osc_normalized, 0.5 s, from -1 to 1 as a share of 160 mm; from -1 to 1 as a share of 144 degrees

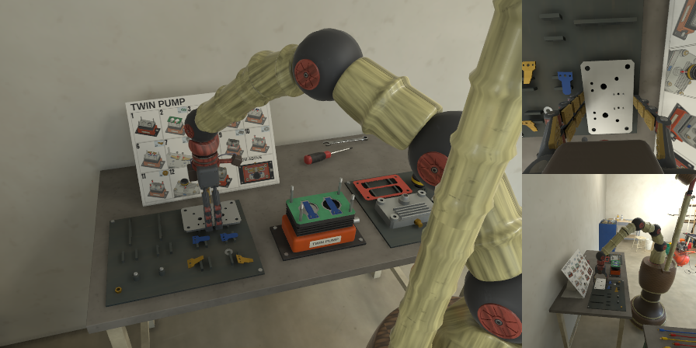R 593 423 829, 1 0 -100, 99 11 1, 96. Base. Camera -275 417 1582, 80 -12 -59, -15 -99 0

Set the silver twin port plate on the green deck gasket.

[-0.008, -0.028, 0.138, 0.000, 0.000, 0.000, -0.29, 0.000, 0.000, 0.000]
